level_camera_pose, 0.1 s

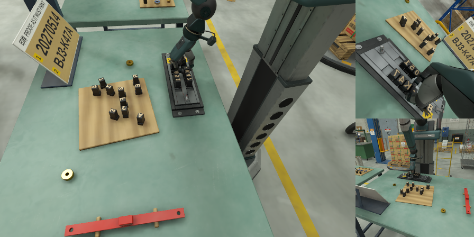R 52 509 620, 31 95 11, -93 32 -18, 8, tips 16 30 124, 16 61 125, 6 45 62. Base. Camera 555, 3 80 60, 100 -4 0
R513627405531595511407532482008t500500500i500500500m500500500 B500500500

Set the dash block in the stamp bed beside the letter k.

R513627405531594511407533482000t500509498i501491497
